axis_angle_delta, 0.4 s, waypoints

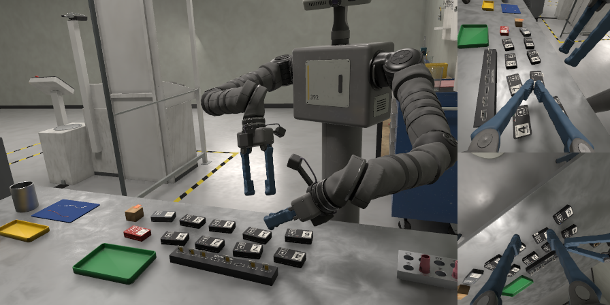R 572 102 96, 22 27 -94, -6 96 26, 60. L 652 219 74, 5 -82 -58, -100 -6 -1, 2. Camera 1209 731 475, -62 -73 -29, -74 67 -7

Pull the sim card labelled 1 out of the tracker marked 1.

right position: 1.7 1.8 -3.0; rotation: -0.73 0.10 0.67 21.1
left position: -0.1 0.0 0.0; rotation: 0.03 0.33 -0.94 1.4; gripper: 0.6
